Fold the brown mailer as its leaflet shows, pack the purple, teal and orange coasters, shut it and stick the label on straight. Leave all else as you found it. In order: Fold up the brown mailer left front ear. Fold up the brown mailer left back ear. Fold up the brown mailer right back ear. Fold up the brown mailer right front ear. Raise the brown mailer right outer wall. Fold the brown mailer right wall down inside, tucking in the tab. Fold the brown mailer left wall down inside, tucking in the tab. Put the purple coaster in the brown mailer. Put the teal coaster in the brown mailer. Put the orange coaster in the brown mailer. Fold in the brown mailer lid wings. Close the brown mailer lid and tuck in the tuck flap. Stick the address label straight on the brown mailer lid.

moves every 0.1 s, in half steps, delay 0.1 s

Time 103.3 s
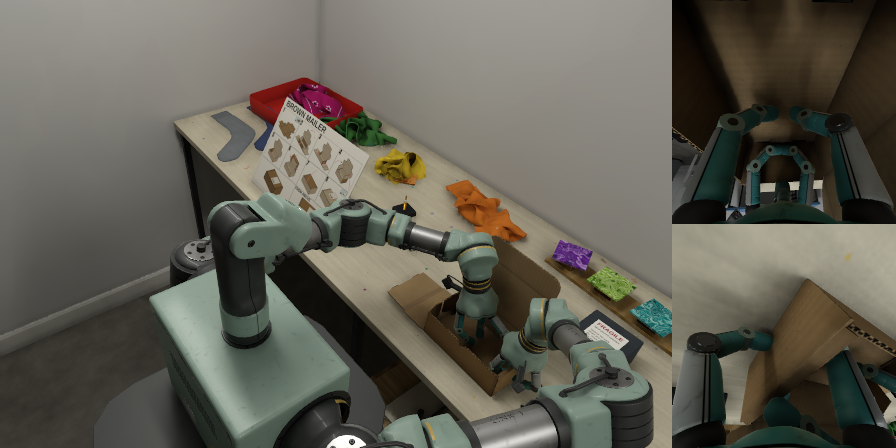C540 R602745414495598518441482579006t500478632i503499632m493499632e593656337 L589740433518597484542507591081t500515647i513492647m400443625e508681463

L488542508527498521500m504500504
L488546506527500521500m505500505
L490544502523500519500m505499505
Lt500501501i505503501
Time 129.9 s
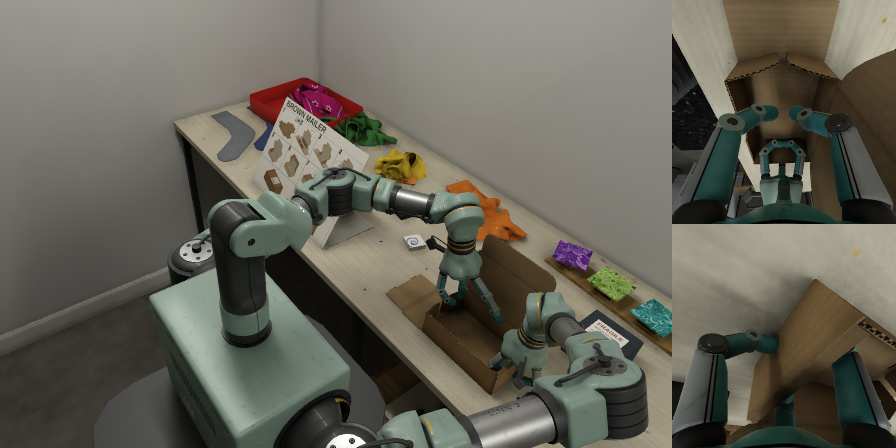C540 R603745414498599514440488579005t500485631i505506631m494506631e592655341 L577723448514598490540504592079t500516647i514492647m404444628e499667473

L504514488496500496500
L507520484496500496500
L511530480494500496500
L513538476494500496500
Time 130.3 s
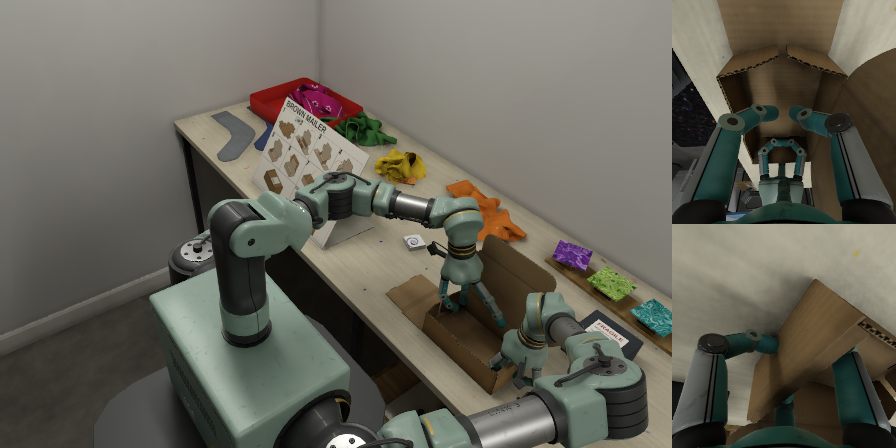C540 R603745414498599514440488579005t500485631i505506631m494506631e592655341 L579726446516598487540505592080t500516647i514492647m403444627e499670473

L517542475492500494500
L517540471492500494500
L517536471494500494500
L517530469496500496500
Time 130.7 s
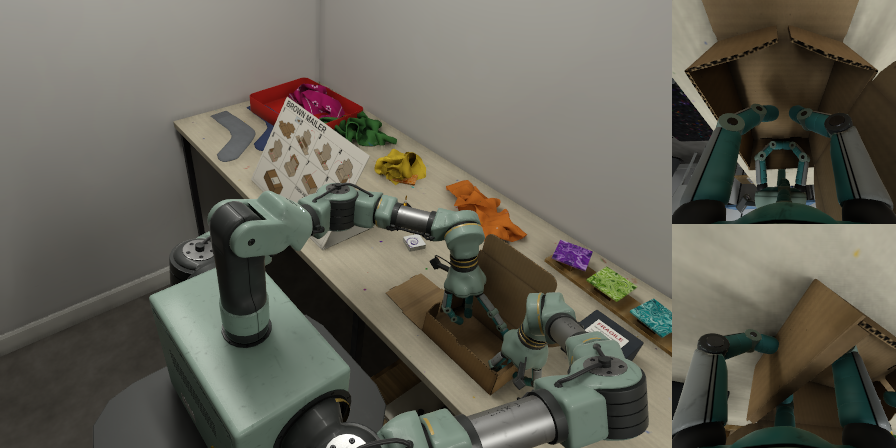C540 R603745414498599514440488579005t500485631i505506631m494506631e592655341 L582733441519597483540508591079t500516647i514492647m404445628e501676471

L517528469496500498500
L517524469496500498500
L517522471496500496500
L511514478
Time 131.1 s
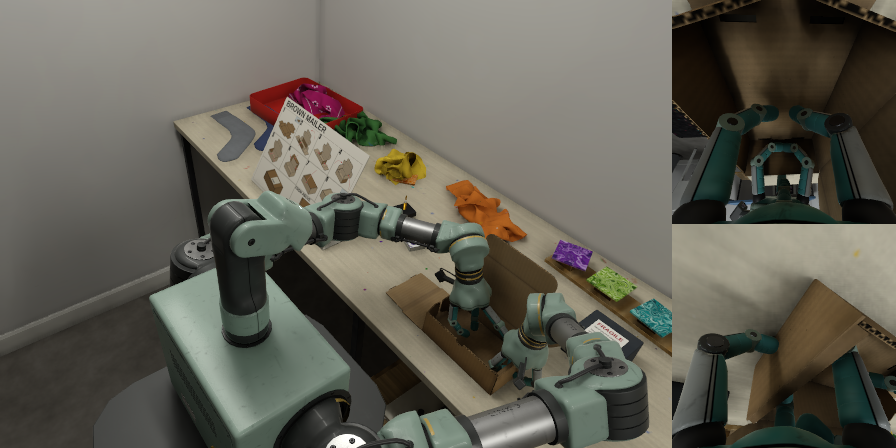C540 R603745414498599514440488579005t500485631i505506631m494506631e592655340 L586738436521596480540510591079t500516647i514492647m404445628e503680467

hold
hold
hold
L500500494500502500500
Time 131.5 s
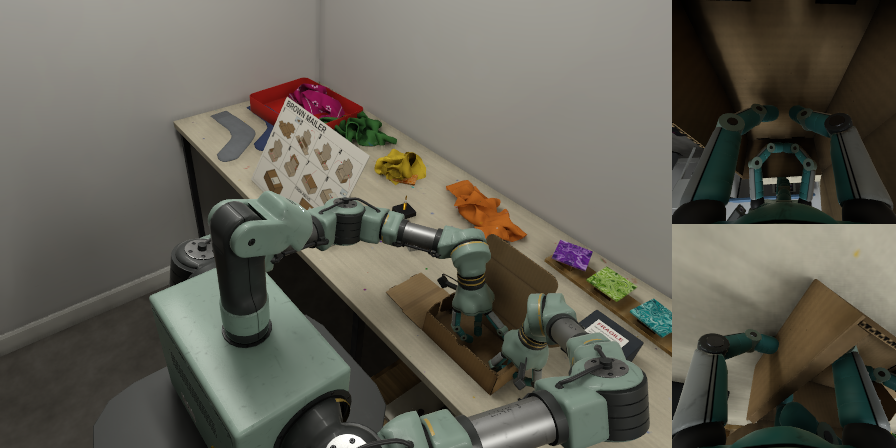C540 R603745414498599515440487579005t500485631i505506631m493506631e592655340 L588740435522595480540510591079t500516647i514492647m404445628e504682466

L506500492
L506504490502502502500
L502506494504502502500
L496510498508502504500
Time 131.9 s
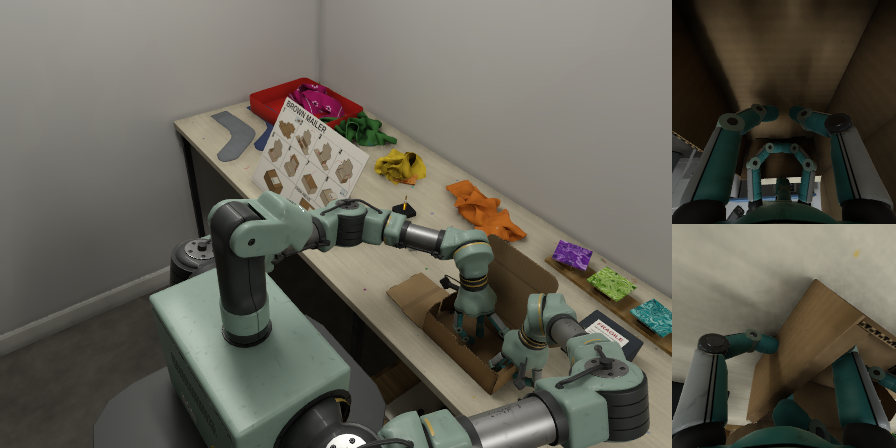C540 R603745414498599515440487579005t500485631i505506631m493506631e592655340 L589740434522595479541510591079t500516647i514492647m404445628e506682465

R492504500 L492514502510500506500m498498498
L492514502510500506500m499498498
Lm501499500
Lm505501505
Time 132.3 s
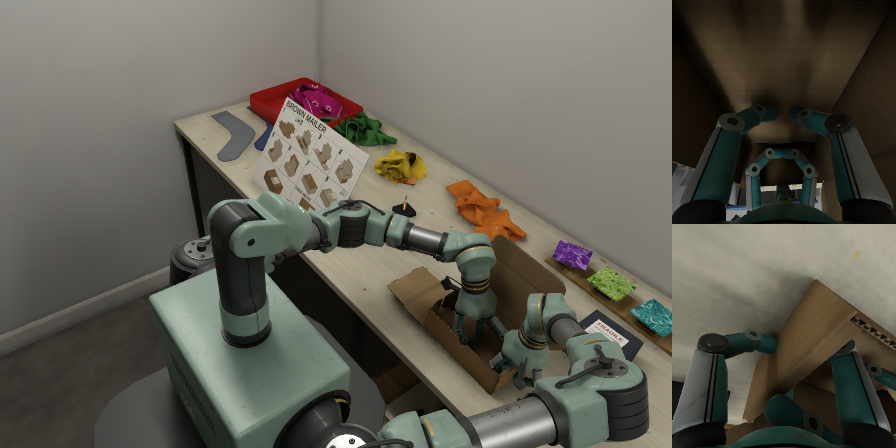C540 R603745414498599514440488579005t500484632i505505631m493505631e592655340 L589741434520596482541508591083t500516647i514492647m398442623e507682463

Lm505501505
L492510500
R492506500 Lm505501505
L490508502m505501504
R492508500 L488510504506500506500m504502504
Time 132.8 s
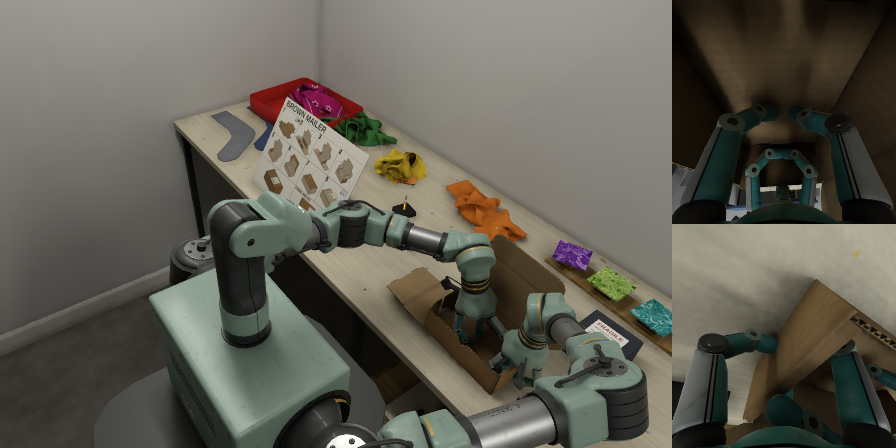C540 R603745414498599514440488579005t500484632i505505631m493505631e592655340 L589742434520596483541508591083t500516647i514492647m398441622e507682463

R492510500 L486512508508500506500m505502505
L486518508510500508500m505502505
L488526508514500512500
Rt500517488i483488482 L492528504516500515500m504502504
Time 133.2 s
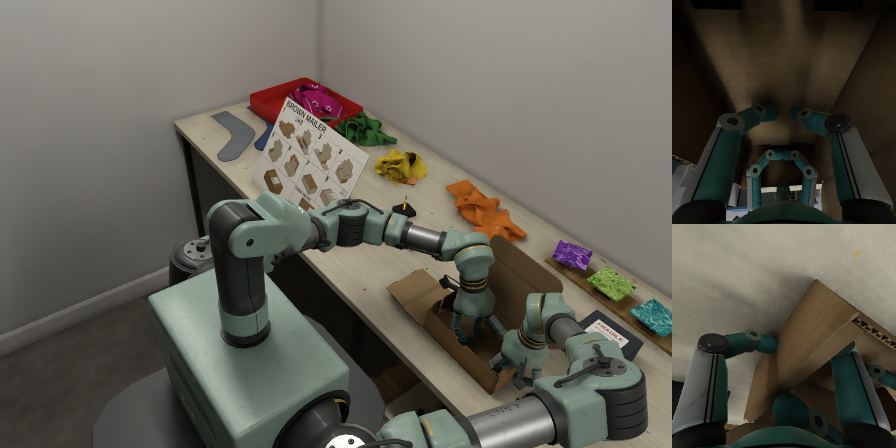C540 R603745414499599514440488579005t500484632i505505631m493505631e592655341 L588741435520597483541508591082t500516647i514492647m400442624e506682464

L494526500516500513500i501500501
Lt500502500i502501502m503504505
Lt500503500i504501502m503505505
Li506502502m503506505
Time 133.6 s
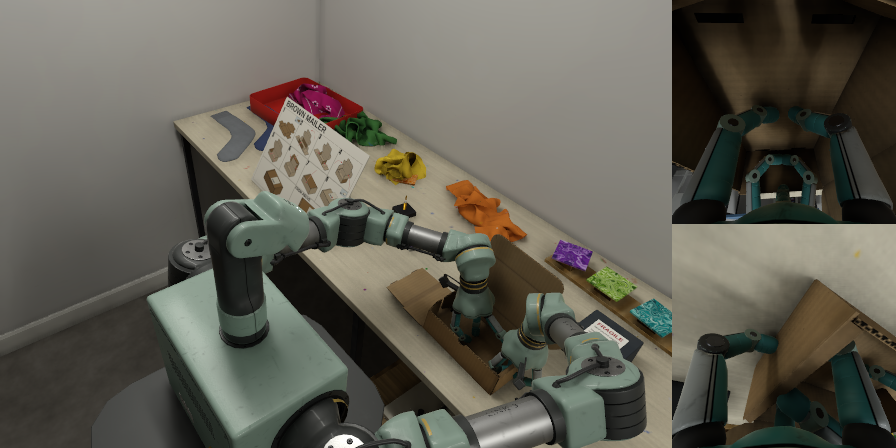C540 R603745414499599514440488579005t500484632i505505631m493505631e592655341 L587742436518597486540506591082t500514646i511492646m398440622e507681463

R492510500 L496522494t500504502i510503503m500505503
L496520494i512503503m499503501
L496514496506500506500
R492508500 L496504498500500502500t500498500i502498501m503500503
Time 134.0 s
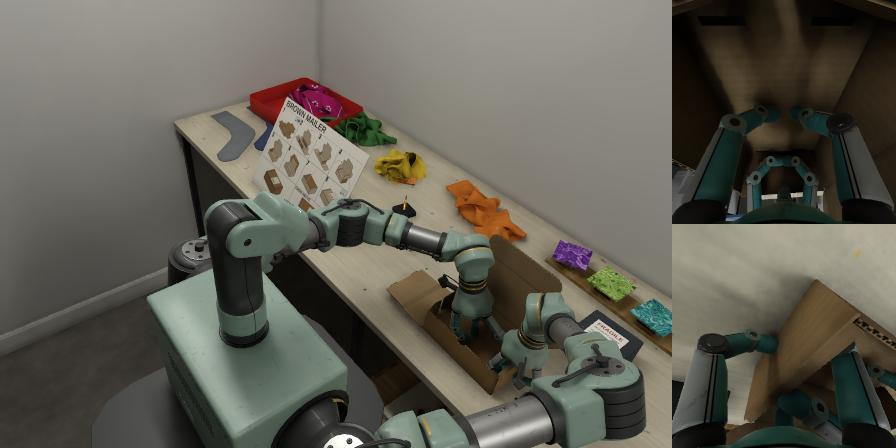C540 R603745414499599514440488579005t500484631i505505631m493506631e592655341 L587743437518597486541506591083t500517647i512494646m397442621e507681463

L498496496494500498500t500496499i501495500m504499503
L498486496494498496500t500496499i500492500m505498503
L500478492494500496500t500499500i499495500m504498503
L500476490494500496500t500501500i499500500m505500503
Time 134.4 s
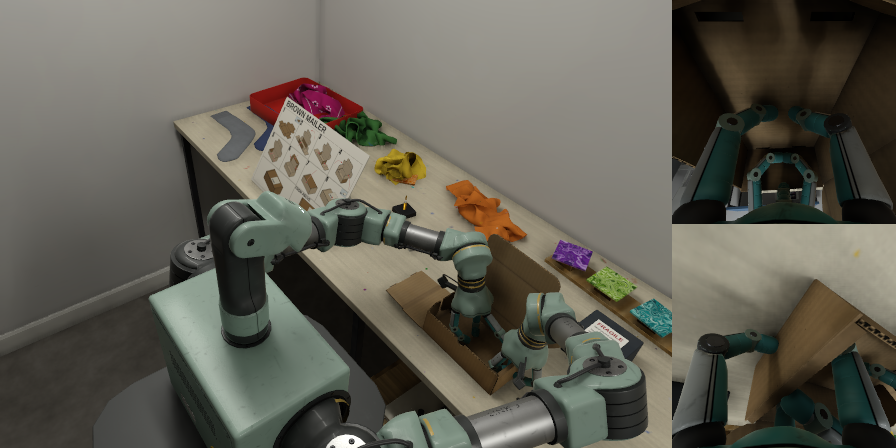C540 R603745414498599514440488579005t500485631i505506631m494506631e592655341 L587742436520596482541509591081t500514647i514491647m401442625e505682465

L504484486i500503500m503503503
R494508498 L507494484i500504500m500503501
Lm496501497
L502498490m495499496
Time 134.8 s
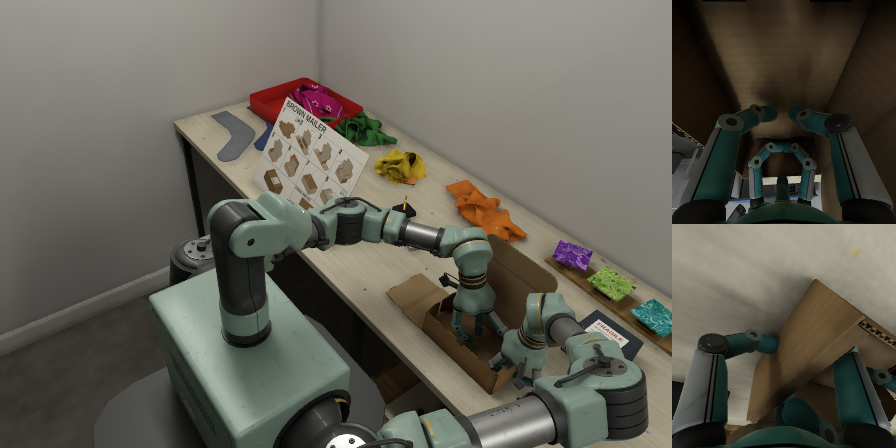C540 R603745414498599514440488579005t500485631i505506631m494506631e592655340 L588739435521596479541510590077t500515647i514491647m408444631e505682465

hold
hold
hold
L500508494492500494500
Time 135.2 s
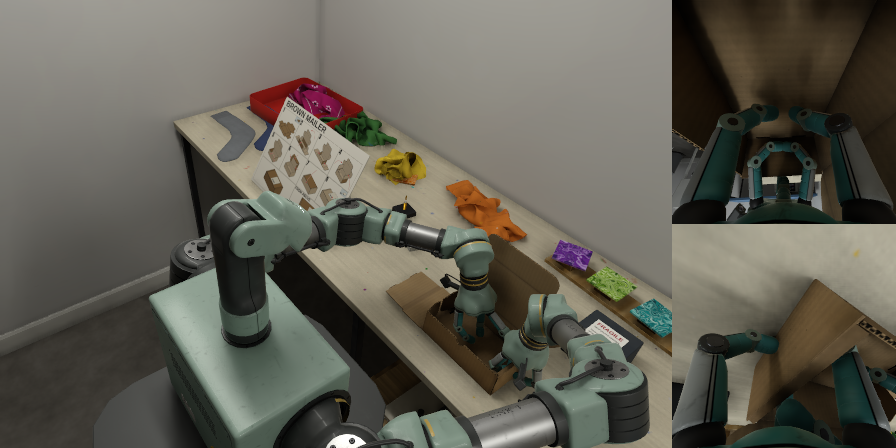C540 R603745414497599515440486579005t500485631i505506631m494506631e592655340 L589739434521595479541511590077t500515647i514492647m406445630e506682465

L500516492484500487500
L502518488484500487500
L502512488
L502506490
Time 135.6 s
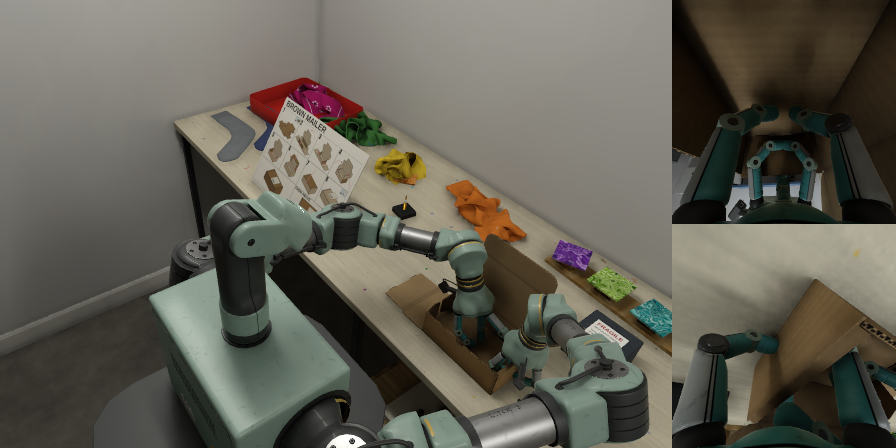C540 R603745414498599515440487579005t500485631i505506631m494506631e592655340 L590742433527592472542515589078t500515647i514492647m405445629e503686466

hold
L498502496500500500500
Lm498499498
hold
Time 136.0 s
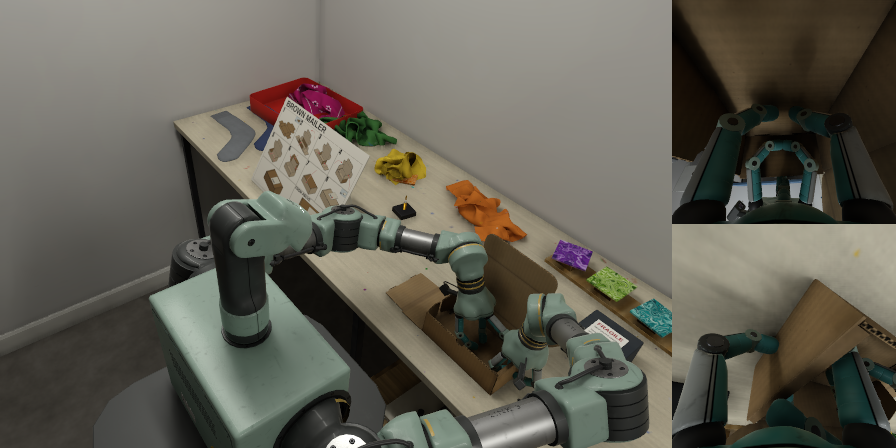C540 R603745414498599515440487579005t500485631i505506631m494506631e592655340 L590742432527592471542515589078t500515647i514492647m404445629e503687465

hold
L494500500506500504500
L492500502510500506500
L490500506514500510500
L488500508516500511500
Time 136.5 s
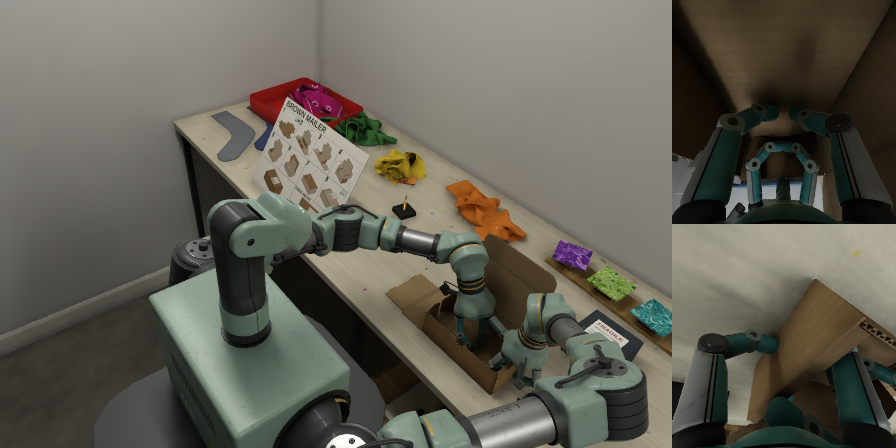C540 R603745414498599514440487579005t500485631i505506631m494506631e592655340 L590742432526593473542514590079t500515647i514492647m403444628e504686465

L488502510514500510500
L488506510514498510500
L490516508516498511500
L490524508518498513500m503501503
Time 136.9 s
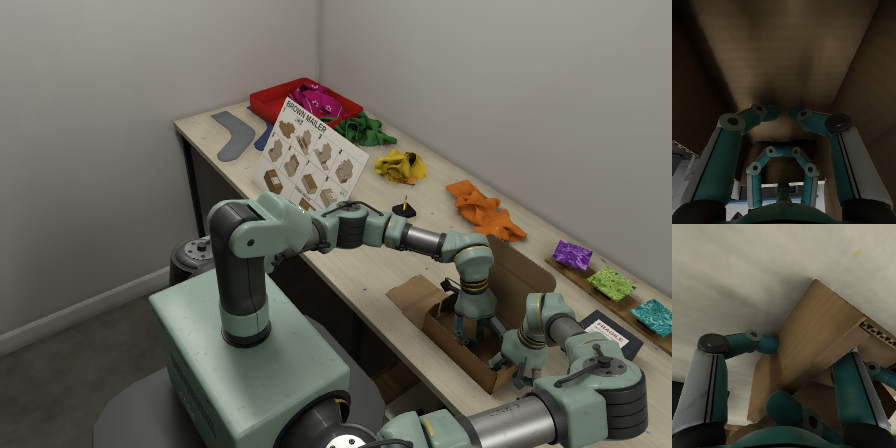C540 R603745414499599514440488579005t500485631i505506631m494506631e592655341 L589742434521596480541510591081t500515647i514492647m401443625e506683464

L490526506514500510500m505502505
Lm505502505
Lm505502506
hold
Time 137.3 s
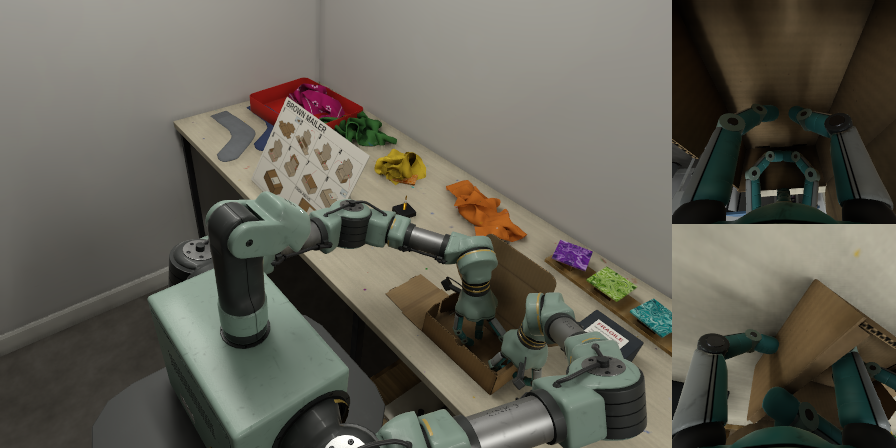C540 R603745414499599514440488579005t500485631i505506631m494506631e592655341 L588742434518597485541506591084t500515647i514492647m397441620e508681462

hold
Rt500516489 Lm505502506
L492522502510500510500
R494510498 L490530502516498513500m505503507
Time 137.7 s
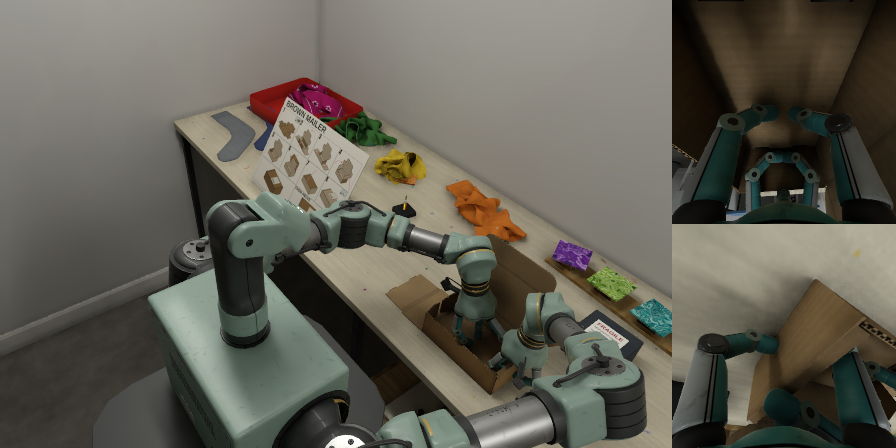C540 R603745414499599514440488579005t500485631i505506631m494506631e592655341 L588743434519597484541507591085t500515647i514492647m396440618e508681463

R494512498 L488538504521498517500m505503507
R494514498 L486548504525498521500
R494516498 L486554510527498523500m506503508
L484556509
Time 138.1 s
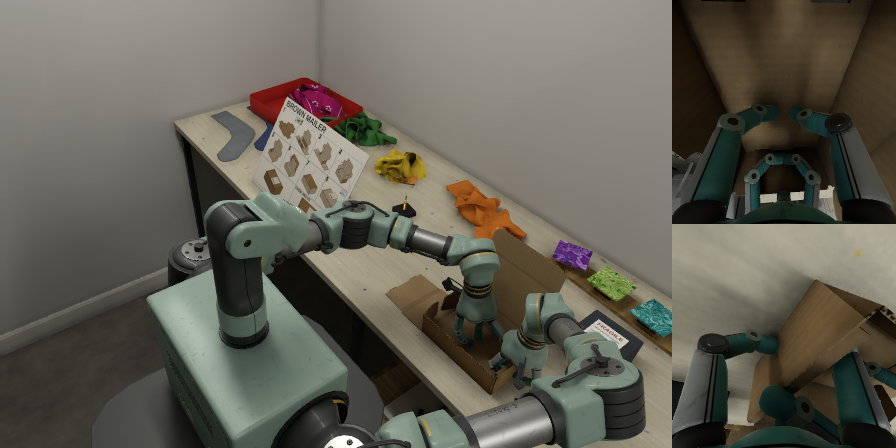C540 R603745414499599514440488579005t500485631i505506631m494506631e592655341 L588743434516598489541504591086t500515647i514492647m394440616e509680461

L484558509523498521500m507502509
Lm508503510
Lm508505510
Lm507507511
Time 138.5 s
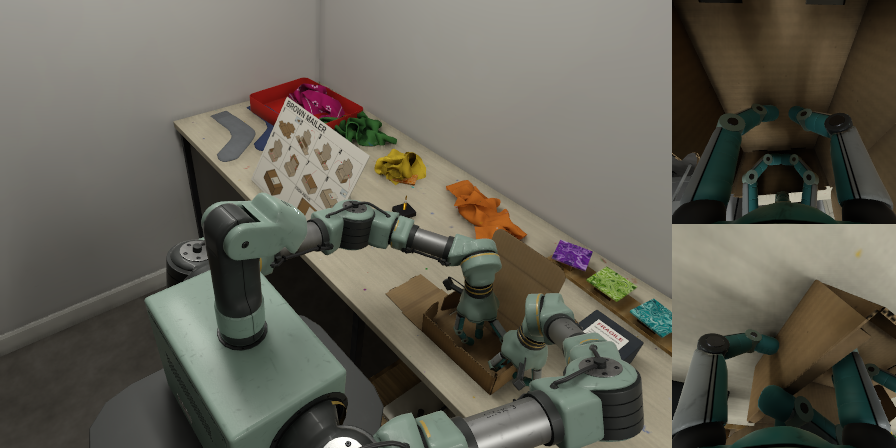C540 R603745414499599514440488579005t500485630i505506631m494506631e592656342 L589743435517598490540503592086t500515647i514492647m395437616e510680460

Lm506509512
Lm506511512
R494514498 L482554503519500521500m506513513
R494510498 L484542501512500514500m506514513
R494508498 L486528500502500508500m507514514
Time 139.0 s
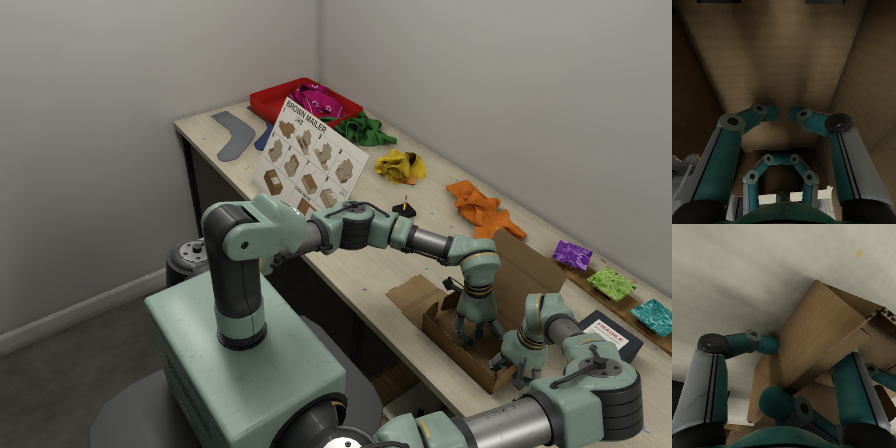C540 R603745414499599514440488579005t500485630i505506631m494507631e592656342 L589743435517598489541503591086t500515647i514492647m394440616e510680460

R492504498 L490512500496498502500m508512514
L494498502492496498500m512506514
R492502498 L498490500488496494500m516501514
Rt500515490 L498486496486496494500m517497513
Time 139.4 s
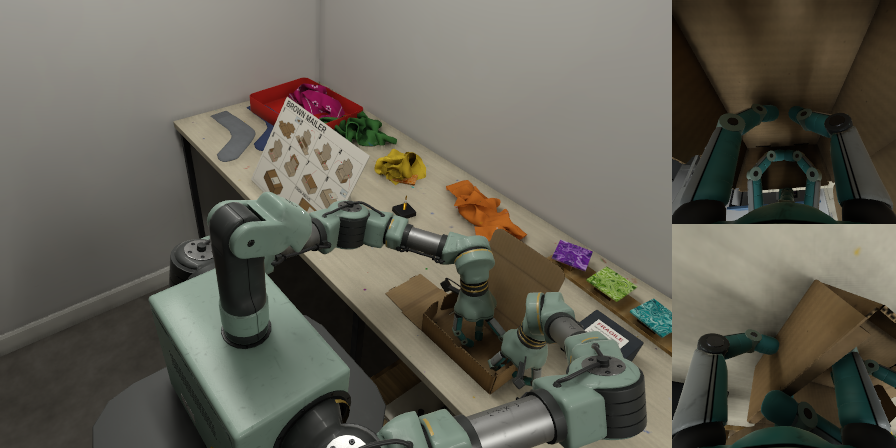C540 R603745414498599514440488579005t500485631i505506631m494506631e592655341 L589743434521596481542508590083t500515647i514492647m396446622e507682463

L492486502490498494500m514495509
L484480511496498498500m512494505
L471466531506500504500m502496498
L460450545514500510500m495501496
